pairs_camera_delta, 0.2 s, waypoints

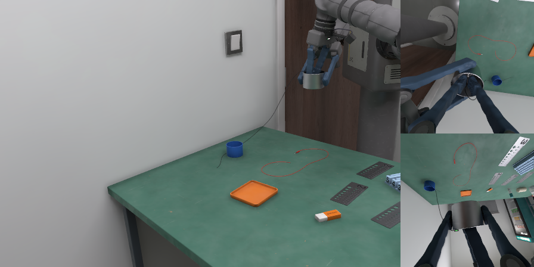R 389 -186 1233, -44 81 -39, 79 15 -60, 70. L 386 -194 1236, -7 86 51, -78 27 -56, 4. Camera 535, -8 -94 -34

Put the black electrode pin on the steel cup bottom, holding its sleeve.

R: position x=+0 y=+0 z=+0 rotation rx=-0.4 ry=+0.0 rz=-0.8 grip=-10 | L: position x=+2 y=+11 z=+5 rotation rx=+0.1 ry=+0.0 rz=+0.0 grip=+1
